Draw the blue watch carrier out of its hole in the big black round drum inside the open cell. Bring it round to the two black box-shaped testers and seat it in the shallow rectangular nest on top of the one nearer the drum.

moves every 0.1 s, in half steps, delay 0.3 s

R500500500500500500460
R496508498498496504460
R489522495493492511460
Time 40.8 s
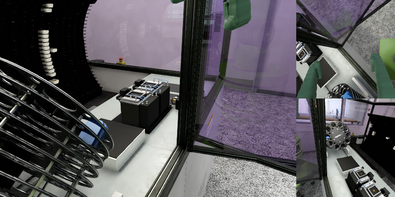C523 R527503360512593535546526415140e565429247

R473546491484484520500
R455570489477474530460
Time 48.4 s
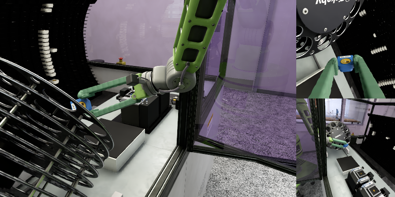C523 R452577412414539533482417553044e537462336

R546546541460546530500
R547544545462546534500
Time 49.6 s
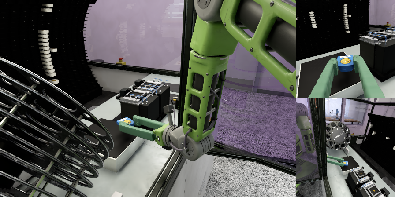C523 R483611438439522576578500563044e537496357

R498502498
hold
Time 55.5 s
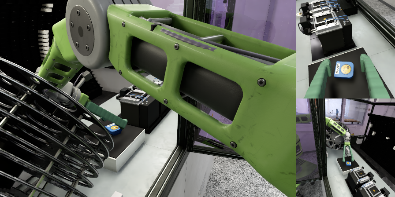C523 R466609445546568557578499438084e487509335

R500514500
R500506500
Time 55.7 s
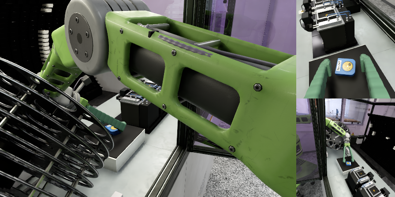C523 R465613445545568558579500439084e486511335

hold
R500500500498500502460
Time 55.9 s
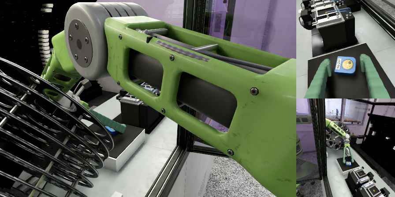C523 R465614445545568558579500439078e486512335

R500500500498500502460
R500500500500500500460
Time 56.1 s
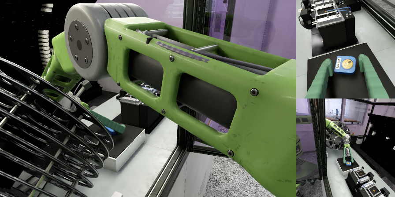C523 R465615445545568558579500439076e486512335

R500502500500500500460
R500502500500500500490
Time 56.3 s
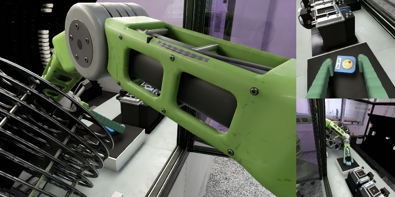C523 R465614445544569558579500439064e487512336

R500502500500500500490
R500498500500500500490
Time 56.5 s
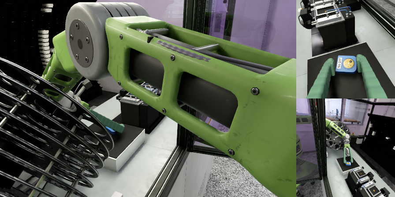C523 R465614445544568558579500439061e487512336

R500488500
R502472502
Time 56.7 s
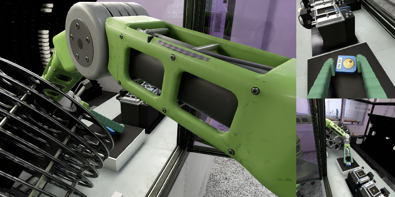C523 R465615445544568558579500439061e487512336

R503446508500496500500
R506426515500492500500
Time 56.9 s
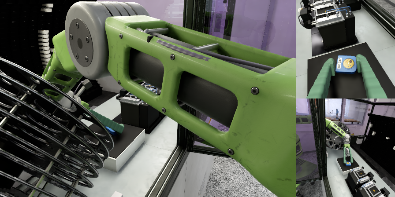C523 R465614445544568558579500439061e487511335

R513418526500484500500
R520422536500476500500
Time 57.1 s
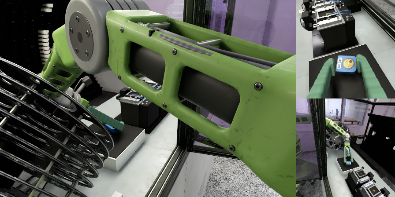C523 R465608446543568559580500441061e488507335

R525428547498474500500
R528434555498474500500
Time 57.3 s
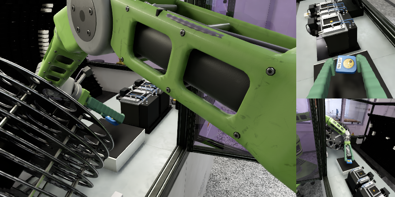C523 R466599448540568561584500445061e491498334

R529444562500476500500
R531452564502478500500
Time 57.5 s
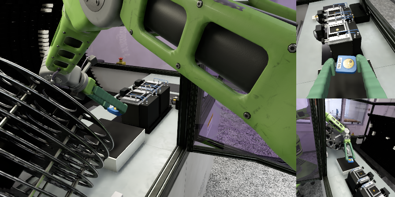C523 R469591453534568565589500454061e496490334

R527466551502482500500
R518480536500488500500
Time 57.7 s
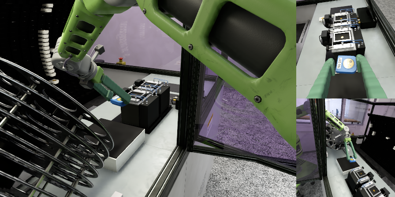C523 R472585460527569567593500463061e501485336

R508490519
R501496506502498500500
